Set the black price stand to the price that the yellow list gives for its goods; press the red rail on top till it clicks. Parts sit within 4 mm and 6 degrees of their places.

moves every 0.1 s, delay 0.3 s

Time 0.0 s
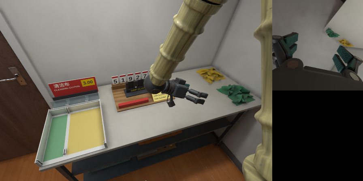C540 R567604364592537515473530591112e543472317

hold
B502500505
B508500519
R498500501 B514500537
B519501551
R497500502 B523501559
B524501560
B522501556
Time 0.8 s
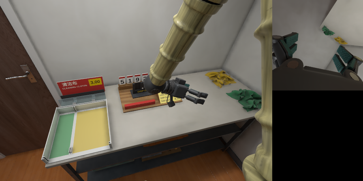C540 R567604364591538515473530591112e545472316

B518501545
B512500529
B505500512
R503499497
hold
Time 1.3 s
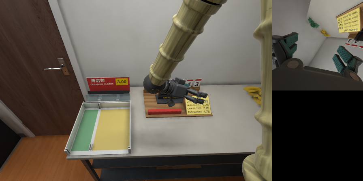C540 R567604364592537514473531591112e545472316

hold
hold
hold
hold
R503503509506501504494
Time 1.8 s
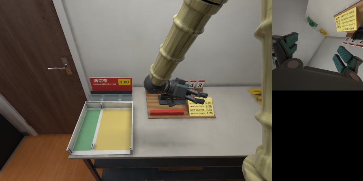C540 R567604364592538515473531591112e543472317

R505507519513503509485
R508510525524507514500e524500501
R509511528533512518488e528501501
R509510529536516520500e529502501
R508510530536518521491e529503501
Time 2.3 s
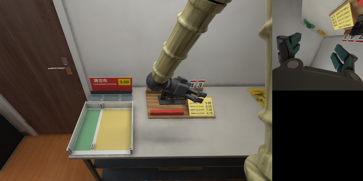C540 R569606370588543517474514596097e546472318

R508511531535519522500e531504502
R509511530534520522492e534506502
R509511529533522523500e536508502
R509511529531523524491e538509502
R508510530529524524500e539511502
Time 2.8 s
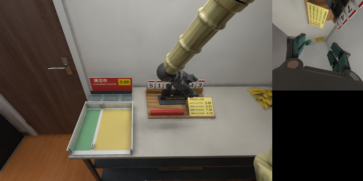C540 R573612386575561525515447584077e562474319

R508510530528525525492e540514502
R509511529526527526500e542516501
R509511529525528526492e542518502
R508511530523529527500
R508511530521529527491
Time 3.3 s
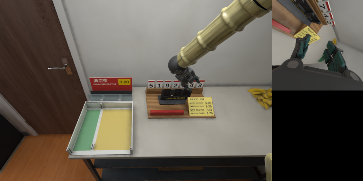C540 R578619403557575533571435526055e582480321

R508510530519530527500e540524501
R508511529518531528492e541527501
R509511529516532529500e538528500
R509511530513532529500e534529501
R508510530511533529500e532530502
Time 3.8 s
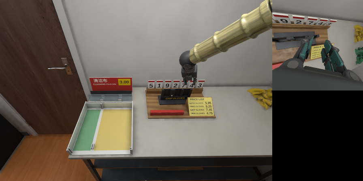C540 R583625419537585538589480458033e604492322

R508510529510534529500e530531502
R509510529508534530500
R508510528505532529500
R506508523503523522500
R503505515502514514500
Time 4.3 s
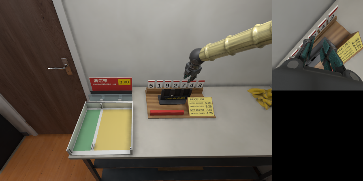C540 R588631436514590541541533415029e621508323

R501501508501507507500
R499500503501502503500
hold
hold
hold
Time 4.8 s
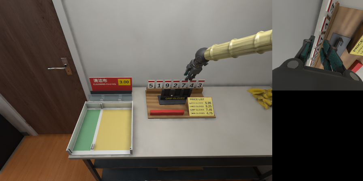C540 R591634445500591542500542409029e628519325

hold
hold
R498498499
hold
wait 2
R499503502497500499500e500507505
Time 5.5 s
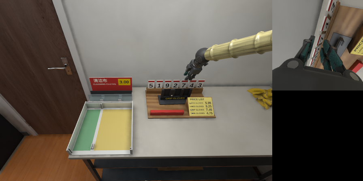C540 R590634445499590543500543410029e629519325

R499506504493500499497e498513510
R499510507489500500497e493516516
R499513508486500500500e488519521
R498514509485500500500e485521524
R498513508485500500500
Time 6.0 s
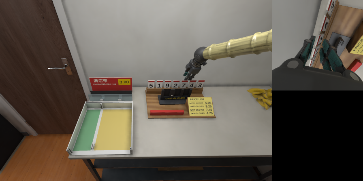C540 R590636446500593536501536407026e628522327

R499510506488500500500
R499508504491500500497
R499507503493500500500
R499507502495500500497
R499508501495500499500
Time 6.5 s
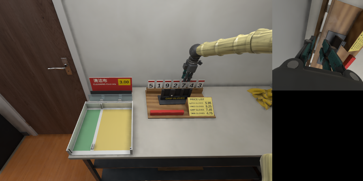C540 R590643450500599511501511401023e620532339

R499508500495500500500
R499505500497500500500
hold
hold
R499498499500500500481
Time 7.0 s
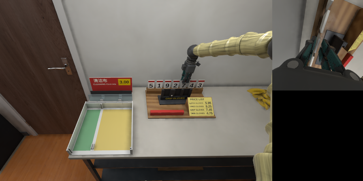C540 R590648451500600500501500400020e615538345

R499499500
hold
hold
hold
hold
